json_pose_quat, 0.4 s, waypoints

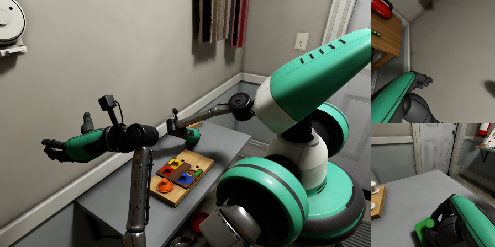R 617 -249 42, 39 -37 -84, -70 -72 0, 6, tips 15 31 124, 17 59 125, 6 44 68, -9 40 60, -21 39 55. L 493 396 456, 99 -14 -4, -12 -93 35, 96, tips 15 12 123, 21 -106 124, 4 -106 125, -13 -107 122, -28 -104 102. Base. Camera -78 595 771, 57 -65 -50, -76 -65 -1
{"right": {"position": [0.617, -0.249, 0.042], "rotation": [0.104, 0.889, -0.363, 0.260], "gripper": 0.006, "thumb": [0.015, 0.031, 0.124], "index": [0.017, 0.059, 0.125], "middle": [0.006, 0.044, 0.068], "ring": [-0.009, 0.040, 0.060], "little": [-0.021, 0.039, 0.055]}, "left": {"position": [0.493, 0.396, 0.456], "rotation": [0.171, 0.716, 0.076, 0.673], "gripper": 0.096, "thumb": [0.015, 0.012, 0.123], "index": [0.021, -0.106, 0.124], "middle": [0.004, -0.106, 0.125], "ring": [-0.013, -0.107, 0.122], "little": [-0.028, -0.104, 0.102]}, "base": [0.000, 0.000, 0.000]}

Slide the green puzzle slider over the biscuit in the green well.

{"right": {"position": [0.616, -0.249, 0.053], "rotation": [0.104, 0.889, -0.363, 0.259], "gripper": 0.000, "thumb": [0.016, 0.041, 0.121], "index": [0.018, 0.049, 0.121], "middle": [0.006, 0.044, 0.064], "ring": [-0.009, 0.041, 0.057], "little": [-0.021, 0.041, 0.051]}}
